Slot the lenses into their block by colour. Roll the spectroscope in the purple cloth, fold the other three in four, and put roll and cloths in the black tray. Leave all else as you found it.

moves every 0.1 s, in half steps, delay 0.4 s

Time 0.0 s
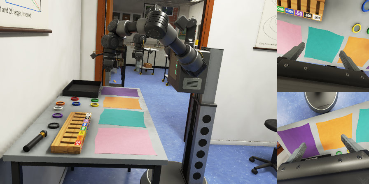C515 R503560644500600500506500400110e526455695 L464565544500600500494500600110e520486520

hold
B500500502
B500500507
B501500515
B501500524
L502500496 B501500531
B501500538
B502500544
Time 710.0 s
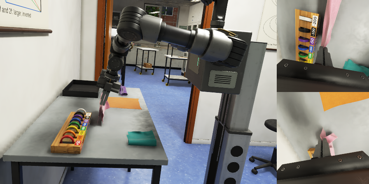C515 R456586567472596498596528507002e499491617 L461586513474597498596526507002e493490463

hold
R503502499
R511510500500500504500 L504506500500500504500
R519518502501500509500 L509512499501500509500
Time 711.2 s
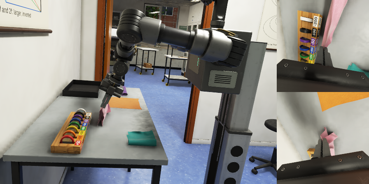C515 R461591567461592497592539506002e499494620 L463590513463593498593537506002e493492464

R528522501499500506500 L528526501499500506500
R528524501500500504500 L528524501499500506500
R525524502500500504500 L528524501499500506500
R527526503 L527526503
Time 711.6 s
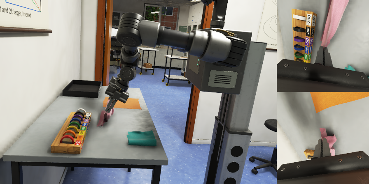C515 R466597568457590497590543506002e499498620 L469596513458591497591542506002e493496468

R527526503 L529526504
R528524501 L530526502
R527524503 L528526501
R525524502 L528526501e501518522
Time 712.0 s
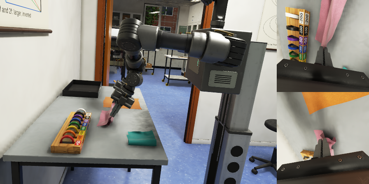C515 R472602568453588497588547506002e498503620 L475601514454589497588546505002e493500471

R528526501 L530526502
R528524501 L527524503
R523520501e502528505 L524520504
R519516502e506532511 L521518502
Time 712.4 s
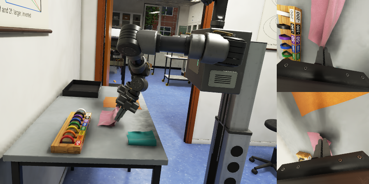C515 R478607569453588497588547506002e498508620 L481607514453588497588547505002e493506475

R511510500 L511510500
hold
hold
R500498500
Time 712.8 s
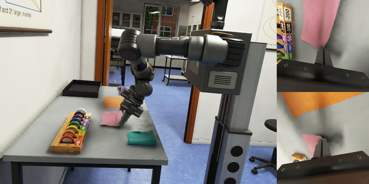C515 R484612569453588497588547506002e498514619 L487612515454589497588547506002e494510479

R500498500500500500506 L501498498500500500510
L500498500500498500506
R500498500500500500510 L500498500500498500511
R500496500 L500496500
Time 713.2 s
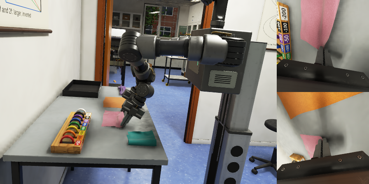C515 R485614569453588497588547506002e499517620 L489614515454588497588547505002e494511480

R500492500500500500504 L503494499500500500504
R504492500500500496500 L504492500499500497500
R508490501501500492503 L508490501501500494503
R510488502501500492500 L513488501501500492500
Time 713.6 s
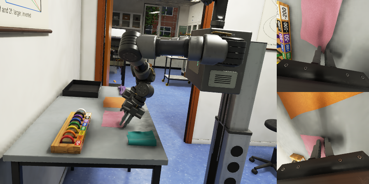C515 R485613569453588497588547506013e499516620 L488613515454589496588547506013e494511480

R513486501499500491504 L515486500502500490504
R515484500500500489500 L513484501500500489500
R514482502502500490500 L513482501499502491505
R512480503502500490500 L509482504498512490500
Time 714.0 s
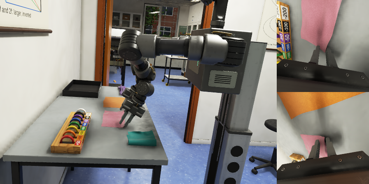C515 R486612569456590497589544506020e499514620 L489612515456590496589545506020e494509480

R511476505500500489500 L505482504494524489505
R509472508500500489500 L504480506492530488500
R510470513501500487503 L507478509492530488505
R508470517501500487500 L506478511490530487500
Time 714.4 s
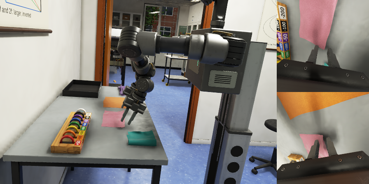C515 R489608569462593498592538506024e499510621 L492608515462592497592538506029e493506477

R508468517501500487500 L504482510490530487505
R508470517500500489500 L504486510492530488500
R507472518500500489500 L502488512494530489503
R506474518502500490500 L502492512495530491500e502484505
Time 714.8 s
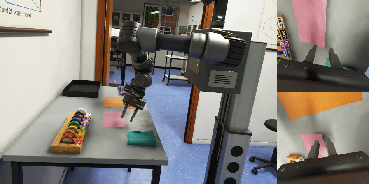C515 R491602571470595498595530506024e500504624 L494604516470595499594530485039e493501474

R505474519501500492500 L500496511496530494503
R503474519501500494500 L499498513496532494500
R505476519501500494500 L500498511496532494504
R503478519501500494500 L497498512498530495500
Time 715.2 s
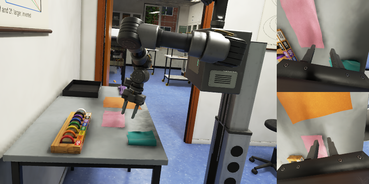C515 R492596575478598498597522507027e502498629 L494601519478598499591520463047e493498473

R505478519501500494500e514476519 L495498511498530495503
R505478519501500494500 L495498511498532495500
R504476521501500494500 L495498511498532495503
R503478523501500494500 L495498513498532495500
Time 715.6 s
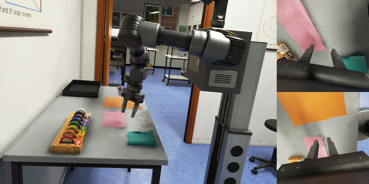C515 R493591579483599499598517507027e505493633 L494600521483598500580514442054e493496474

R503480523501500494500 L495498513496532494503
R503480523501500494500 L493498512496532494500
R502480525501500494500 L491500511498530495503
R502480525501500494500 L490500513498530495500
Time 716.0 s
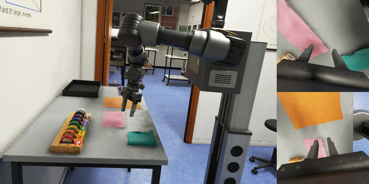C515 R494586583488599499599512507027e508489638 L493600524487599502565510424060e493495474

R502480525501500494500 L492498514496532494503e504490517
R502482527501500494500 L490498513496532494500e505490519
R502484527501500494500 L487498514498532495504e505492519
R502484527502500494500 L487500514498530495500
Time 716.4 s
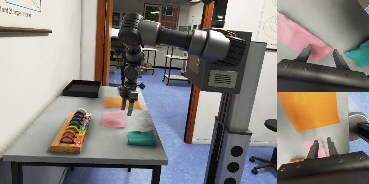C515 R495581589493600499599507507027e511486643 L492599527492600502545505411066e494495475

R502486527502500494500 L488500512498528495500
R502492516 L492500508500518496500
R500496504
L501500498500500500500
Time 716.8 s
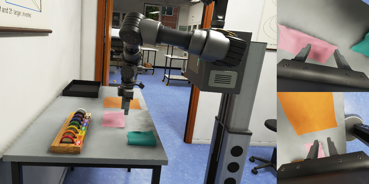C515 R495577594497600499600503507027e515484647 L489599530497600501522502403073e495493480

hold
hold
hold
L498512504500502500500
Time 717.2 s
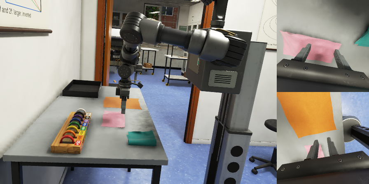C515 R496575598500600500600500507027e517483649 L488599532500600500509500400073e495493482

L497524507
L496530509500502500500
L493532510500504500500e499536508
L496536509e498544506
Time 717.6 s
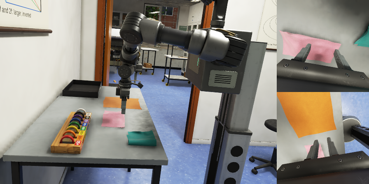C515 R496575598500600500600500507027e517482649 L488599531500600500509500400073e495493482

L497536507500502500500e498538506
L498534504e501530509
L501530503e499528506
L501516503e500514504
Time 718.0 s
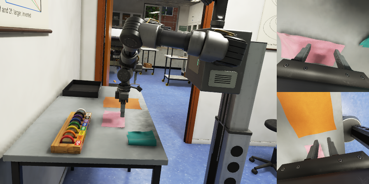C515 R496575598500600500600500507027e518483649 L487605533500600500507500400073e495499484

L500504500
hold
hold
L500500500
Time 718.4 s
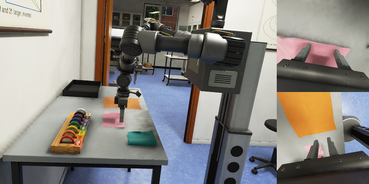C515 R496575598500600500600500507027e517482649 L486613534500600500506500400073e495506486

R500500500 L500504500
L500510500
L500510500
hold
L501504498
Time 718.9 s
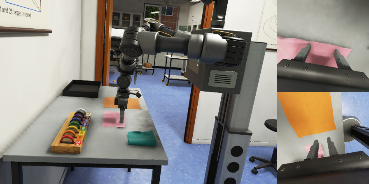C515 R496575598500600500600500507027e517483649 L486613534500600500506500400073e495506486

hold
L499502493
L498502484
L498502475
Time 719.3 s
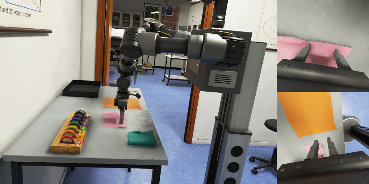C515 R496575598500600500600500507027e517483649 L486615535500600500506500400073e495508486

L496502468
L495502465500502500500
L495502465
L495504465
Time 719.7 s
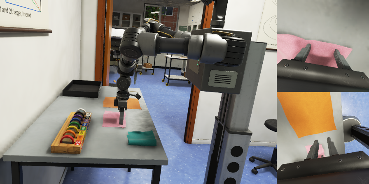C515 R496575598500600500600500507027e517483649 L486615533500600500506500400073e495508485

L495504465
L496502464
L496502464
L498504464500502500500
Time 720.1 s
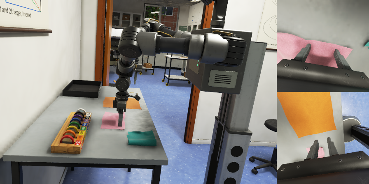C515 R496575598500600500600500507027e517483649 L485615526500600500505500400073e493507479

L498502464
L498502464
L498502464500498500500
L498502464
